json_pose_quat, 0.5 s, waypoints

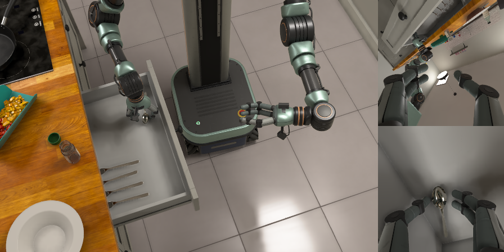R 341 -358 782, 1 4 -100, -25 -97 -5, 41, tips 0 -30 145, 12 29 147, -12 29 146. L 572 -35 1058, -30 -95 -7, 77 -29 57, 50, tips 0 34 146, 12 -33 147, -12 -33 147. Camera 1188 -280 2265, -46 5 -89, 21 98 -6
{"right": {"position": [0.341, -0.358, 0.782], "rotation": [0.023, -0.992, 0.124, -0.002], "gripper": 0.041, "thumb": [0.000, -0.030, 0.145], "index": [0.012, 0.029, 0.147], "middle": [-0.012, 0.029, 0.146]}, "left": {"position": [0.572, -0.035, 1.058], "rotation": [0.549, 0.694, 0.234, -0.403], "gripper": 0.050, "thumb": [0.000, 0.034, 0.146], "index": [0.012, -0.033, 0.147], "middle": [-0.012, -0.033, 0.147]}}

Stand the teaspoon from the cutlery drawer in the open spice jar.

{"right": {"position": [0.341, -0.357, 0.778], "rotation": [0.022, -0.992, 0.125, -0.003], "gripper": 0.013, "thumb": [0.000, -0.018, 0.142], "index": [0.012, 0.019, 0.145], "middle": [-0.012, 0.019, 0.144]}, "left": {"position": [0.571, -0.035, 1.058], "index": [0.012, -0.034, 0.146]}}
